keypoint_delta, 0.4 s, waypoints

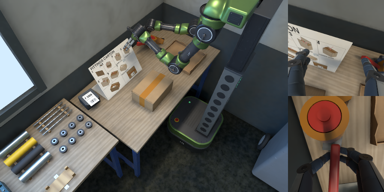R 26 1272 1499, 6 100 5, 74 -1 -67, 16, tips 0 -19 145, 12 16 146, -12 13 146. L -99 1096 1285, -45 87 22, 44 0 90, 126, tips 0 75 145, 12 -74 147, -12 -74 147. Base. Camera 1368, 0 82 58, 100 -1 0

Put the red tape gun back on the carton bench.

R506568449536484551522482584t500526487i500477490m500483493 L500500500t500500500i500501500m500500500 B500500500
